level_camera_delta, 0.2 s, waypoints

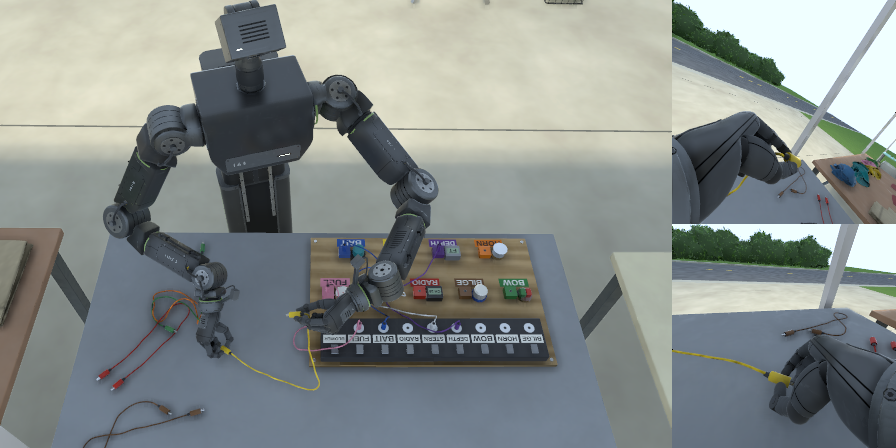R -249 1400 648, 48 81 -33, -56 0 -83, 3, tips 15 27 90, 15 48 92, 6 37 56, -9 33 51, -18 33 46. L -49 1112 601, -95 29 12, 16 11 98, 2, tips 12 -29 105, 13 -48 105, 6 -38 53, -9 -35 47, -18 -35 43. Base. Camera 1436, 2 79 61, 100 -3 0

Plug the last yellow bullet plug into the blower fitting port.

R522427520507486477498t500503499i500497498m500500499r500501498l500500499 L523535534472525475498t502486495i502513495m500500500r500500500l500500500 B500500500
